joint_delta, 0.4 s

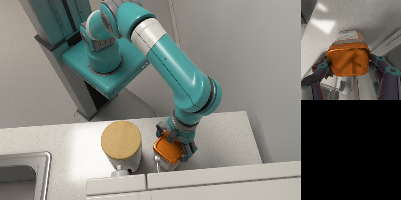R joints 14 36 60 -39 98 -41, 509 -155 123, 0 -17 -99, 100 -4 0, 75, tips 0 -48 122, 10 41 123, -10 42 124. Torso joints 521. Camera 580 -340 714, -31 37 -88, 76 65 1

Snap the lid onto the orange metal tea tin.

R500502525514466519485t500533497i500465493m500479499
